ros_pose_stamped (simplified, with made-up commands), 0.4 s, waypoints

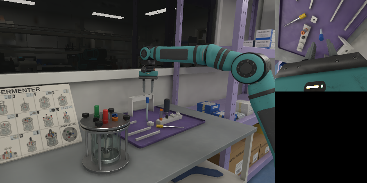R 867 83 1004, 0 0 -100, 74 68 0, 35. Base. Camera 18 842 1212, 77 -61 -19, -62 -78 2
pose: {position: {x: 0.8670, y: 0.0834, z: 1.0035}, orientation: {x: -0.403, y: -0.915, z: 0.000, w: 0.002}}
gripper: {position: 0.0350}
base: {forward: 0.0000, left: 0.0000, turn_left: 0.000}

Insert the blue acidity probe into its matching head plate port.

pose: {position: {x: 0.8668, y: 0.0848, z: 0.9458}, orientation: {x: -0.403, y: -0.915, z: 0.000, w: 0.002}}
